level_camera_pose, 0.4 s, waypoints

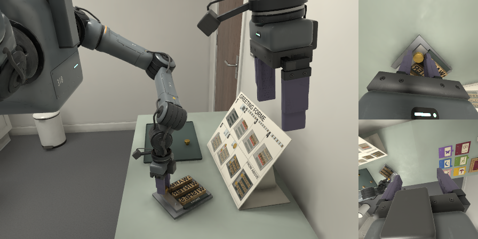R 143 164 365, 15 99 0, 5 -1 -100, 94. L -71 645 745, 0 100 0, 36 0 93, 33. Base. Camera 697, -1 45 89, 100 2 0
R536541341515599500505499400094 L482661436500600500536500593033 B500500500

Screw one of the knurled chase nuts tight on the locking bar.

L482661436500600500503500600000
